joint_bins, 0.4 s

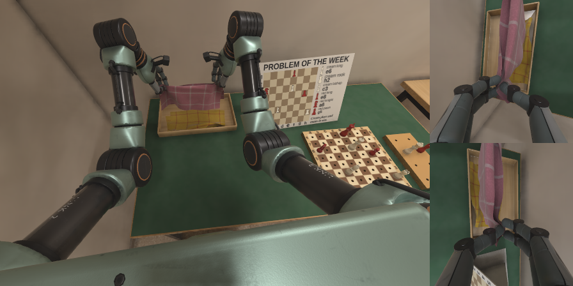R joints 48 -11 80 4 -108 7, 670 -101 243, 33 24 -91, 94 0 34, 0, tips 0 -4 142, 12 9 146, -12 10 145. L joints 48 -11 80 4 -108 7, 669 103 243, 33 -24 -91, -94 0 -33, 0, tips 0 5 143, 12 -8 146, -12 -10 145. Torso joints 702. Base. Head -9 57. Camera 124 -10 670, 53 -8 -84, -15 -99 0

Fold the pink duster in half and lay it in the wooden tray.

131 137 100 140 174 121 0 128 128 128 128 128 128 128 128 128 134 135 94 140 175 117 0 128 128 128 128 128 128 128 128 128 128 128 128 128 128 128
